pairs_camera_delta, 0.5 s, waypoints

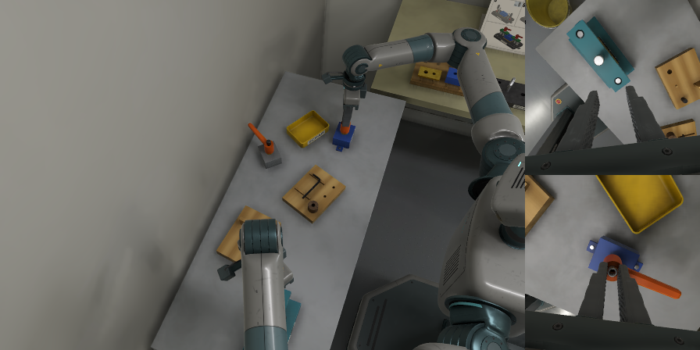R 284 -185 1572, 2 58 81, 12 -81 58, 16. L 14 250 1075, 6 51 86, -62 -65 44, 40. Camera 1370, -6 -51 -86

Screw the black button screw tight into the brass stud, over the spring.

R: position x=-10 y=-6 z=-31 grip=+14 | L: position x=+0 y=+0 z=+0
